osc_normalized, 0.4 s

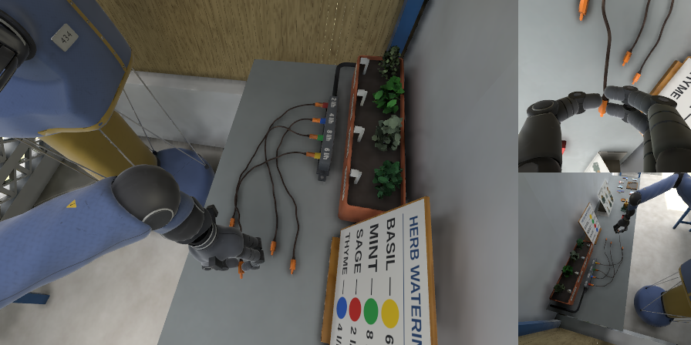R 648 -552 117, 25 -9 -96, 94 25 22, 4, tips 0 -15 159, 15 9 160, -15 13 161. Base. Camera 769 -656 785, -13 46 -88, 99 9 -10

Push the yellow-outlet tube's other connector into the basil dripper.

[0.125, 0.527, 0.387, -0.217, -0.367, 0.320, 1.00, 0.000, 0.000, 0.000, 0.000, 0.000, 0.000, 0.000, 0.000, 0.000, 0.000, 0.000, 0.000]
